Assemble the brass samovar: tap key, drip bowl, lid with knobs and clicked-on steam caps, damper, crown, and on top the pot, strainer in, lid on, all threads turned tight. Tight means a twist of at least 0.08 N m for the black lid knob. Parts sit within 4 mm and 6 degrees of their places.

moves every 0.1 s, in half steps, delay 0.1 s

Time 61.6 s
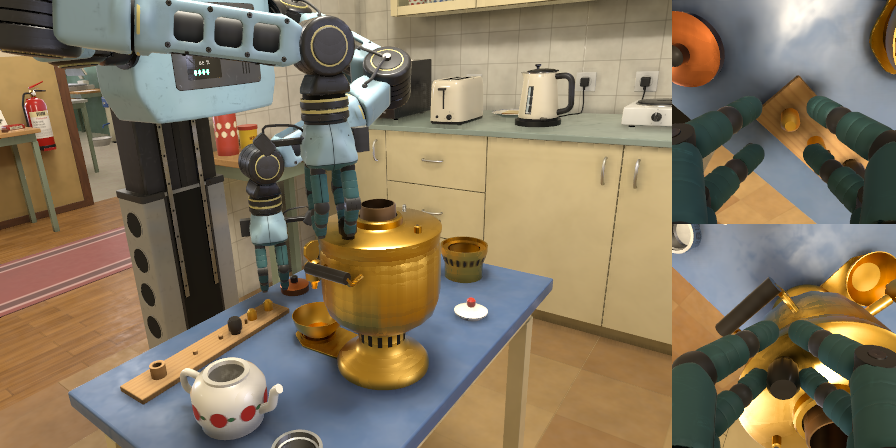C520 R495557405501600500491500600005t519489631i519511631m481517631r481482631e421489388 L464604465500600500518500402028t519522631i519478631m481478631r481522631e523518502

R504498524500628500500
R509498520500614500500
R508498517502594501500
R505498510501560498500
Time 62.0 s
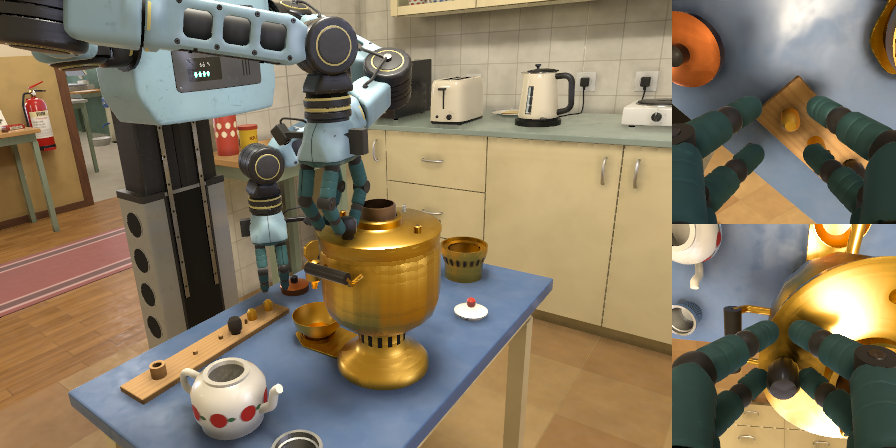C520 R496557408500600499560500580005t519489631i519511631m481517631r481482631e423488388 L464604465500600500518500402028t519522631i519478631m481478631r481522631e523519502

R503498507501530498500
hold
R499498502500502500500
hold
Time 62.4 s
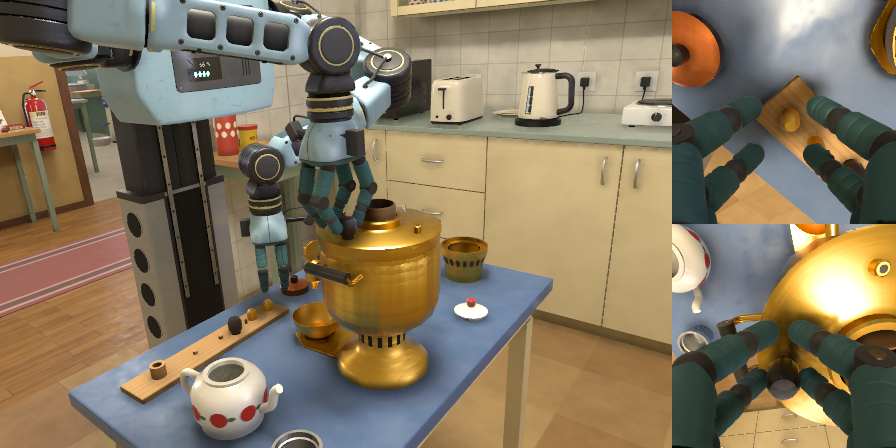C520 R496557409501600500574500567005t519489631i519511631m481517631r481482631e423488389 L464604465500600500518500402028t519522631i519478631m481478631r481522631e523519502

hold
Rm500491497r500509497
R499498502500494500500m500500499r500501500
R496498500500470500500t500498500i500502500m500502500r500498500
R492498495500440500500t500495500i500505500m500504500r500496500
R490500489500408500500t500487500i500513500m500510500r500490500
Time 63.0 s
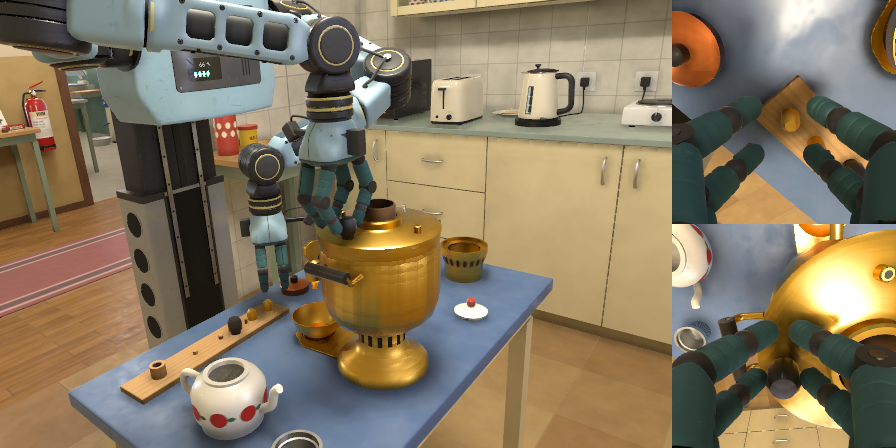C520 R496557409501600500568500574007t519488631i519512631m481519631r481480631e423488389 L463604465500600500518500402028t519522631i519478631m481478631r481522631e523519502

R491500485500386500500r500490500
R493500481498374499500m500503500r500496500e490500496
R497498482498368499500m500498500r500503500e498498499
R501498479498368499500r500505500e500496500
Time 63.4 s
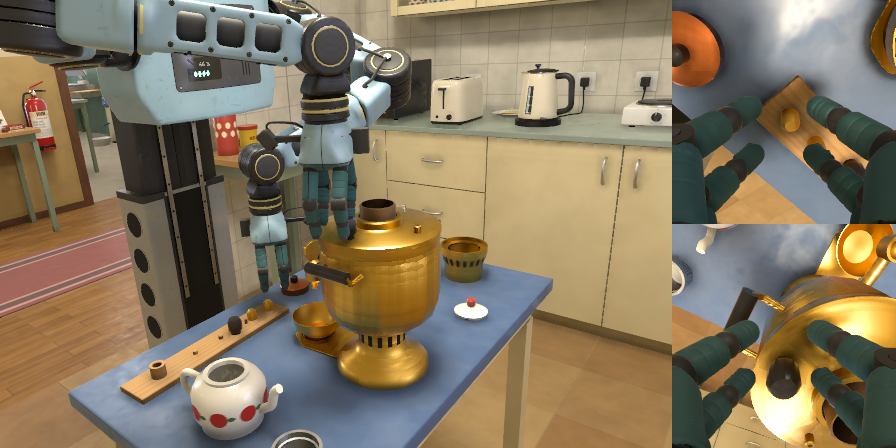C520 R495557406501600500507500600030t519476631i519523631m481527631r481472631e421489388 L464604465500600500518500402028t519522631i519478631m481478631r481522631e523519502

R505498482497368501500
R511498483497368501500
R516498486498368499500
R518498490500368500500
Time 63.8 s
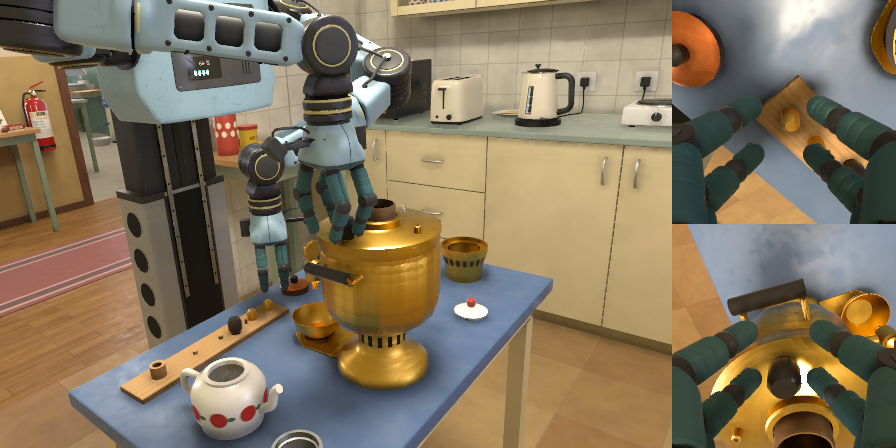C520 R496557402500600500434500575032t519476631i519524631m481524631r481476631e421488388 L463604465500600500518500402028t519522631i519478631m481478631r481522631e523518502

R519498493500368500500
R520498498498366499500
R521498501498368499500
R520498506498368499500
